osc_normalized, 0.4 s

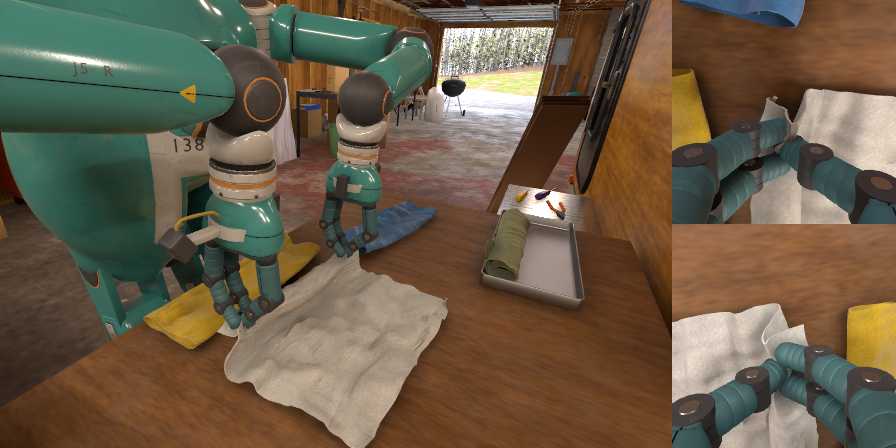R 371 -166 878, -9 0 -100, -100 1 9, 0, tips 0 -6 145, 12 3 146, -12 3 146. L 367 66 858, -8 0 -100, 100 -1 -8, 0, tips 0 5 144, 12 -4 146, -12 -2 145. Base. Camera 624 -394 1138, -47 78 -41, 85 53 3

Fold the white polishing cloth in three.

[0.111, 0.000, -0.139, -0.005, 0.079, -0.001, 1.00, 0.000, 0.000, 0.000, 0.000, 0.000, 0.000, 0.000, 0.000, 0.000, 0.085, 0.002, -0.072, 0.011, 0.088, -0.001, 1.00, 0.000, 0.000, 0.000, 0.000, 0.000, 0.000, 0.000, 0.000, 0.000, 0.000, 0.000, 0.000]
